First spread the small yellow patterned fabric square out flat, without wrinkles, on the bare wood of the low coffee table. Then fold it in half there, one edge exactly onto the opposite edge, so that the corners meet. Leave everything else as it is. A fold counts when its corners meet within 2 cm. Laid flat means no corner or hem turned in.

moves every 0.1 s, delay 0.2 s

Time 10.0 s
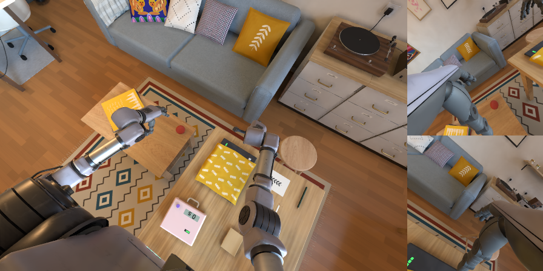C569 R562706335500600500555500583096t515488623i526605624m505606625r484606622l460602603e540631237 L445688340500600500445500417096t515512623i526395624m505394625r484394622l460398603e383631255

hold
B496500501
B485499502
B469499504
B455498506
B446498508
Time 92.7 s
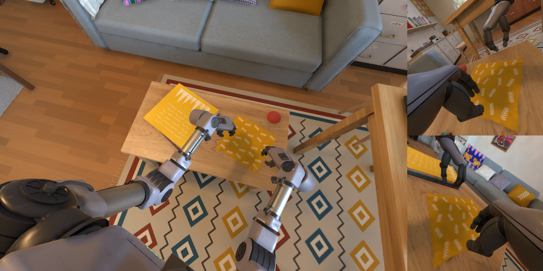C569 R577702300489599512482486597025t515527624i522567626m505567625r487567622l468568610e539647210 L530702331516599495403514479026t515474624i522433625m505433625r487433622l468432610e462647261

R505501509499506500500 L507501508499494501500
R508503516499511501500 L512502513499490501500
R510505521498514501500 L515505517498486501500
R510508521498516501500 L516508517498484501500
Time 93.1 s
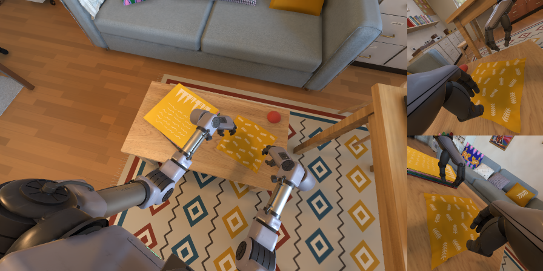C569 R578702301489599512486487598025t515527624i522567626m505567625r487567622l468568610e539646211 L532702333516599495404514475026t515474624i522433625m505433625r487433622l468432610e463646262

R510512518498516501500 L513512515498483502500
R508516514498516501500 L510515512499483502500
R506518512498517501500 L509518509499483502500
R504520509498517500500 L507520507499484502500
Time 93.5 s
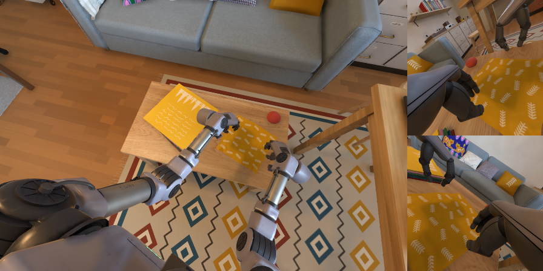C569 R582706309489599511507490599025t515527624i522567626m505567625r487567622l468568610e539644218 L537705339515599495412511455026t515474624i522433625m505433625r487433622l468432610e469644264

R503521506498515500500 L505521505499485501500
R501520503498512500500 L502520503499488501500
R500518501498508501500 L501519500498492502500
R500515500498503501500 L500515500498496503500
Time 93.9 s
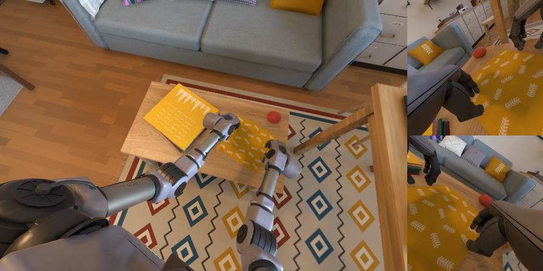C569 R584714313490599510530493595025t515527624i522567626m505567625r487567622l468568610e539641223 L540713343514599495424508436026t515474624i522433625m505433625r487433622l468432610e474641266

R501512501498501500500 L500512500
R501508500 L500508501500500501500
R499504500499500500500
hold
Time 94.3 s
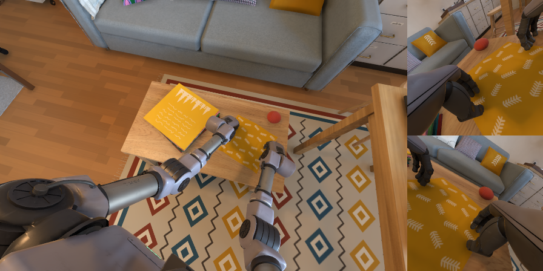C569 R585720314490599508537496593025t515527624i522567626m505567625r487567622l468568610e541638227 L541720343511599494429504430026t515474624i522433625m505433625r487433622l468432610e477638269

Lt500497500i500501500m500501500r500503500l500502500
Lt501491498i500503499m500503499r500505500l501504500
R500502500t500503500i500495499m500497500r500497500l501496500 L500501501t501486497i500506499m500504499
R501502503t500505500i499494499m500496500r500495500l501494500 L503502503t501488497i500506499m500504499r500503500l501503500
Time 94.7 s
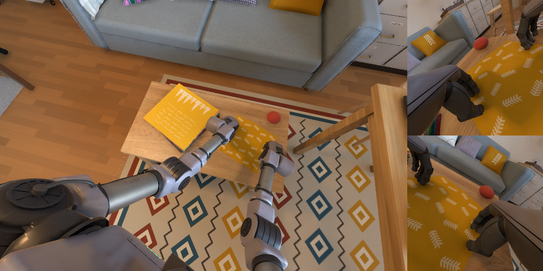C569 R585721314490599507537497593025t515527624i522567626m505567625r487567622l468568610e542638228 L541721343511599494429503430025t515473624i522433625m505433625r487433622l468433610e477638270

R502502505 L505501504r500502500
R502502506t500505500i500496500m500496500r500495500l501494500 L505501504t500496499i500503500m500502500r500502500l501503500
R502502505t500504500i500497501m500496501r500495500l501494500 L504500504t500497499i500503499m500502500
R501502504t500504500i500497500r500495500l501494500 L503500503499500500500r500501500l501503499
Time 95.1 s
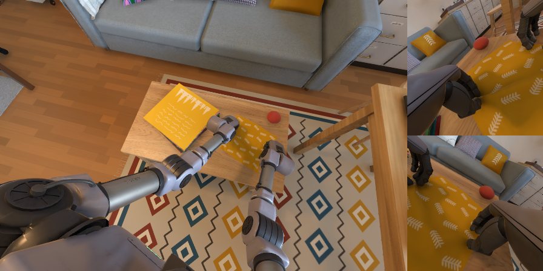C569 R585721315490599507537497593017t515530624i522561625m505563625r488563622l469562610e543636229 L542721344511599494429504430006t516460621i522439624m505438624r488439621l469437610e478636272

R500502503t500504500i500495500m500496500r500495500l501494500 L503500502t500498500i500502500m500502501r500501500
R500502503t500504500i499495500m500496501r500495500l501494500 L503500502m500501500
Rt500505500i500495500m500496501r500495500l501494500 L503501501t500498500i500502500m500501500r500501501l500501500
R499502501t500505500i499495500m500496501r500495500l501495499 Lt500497499i500503499m500501500r500502501l500502500
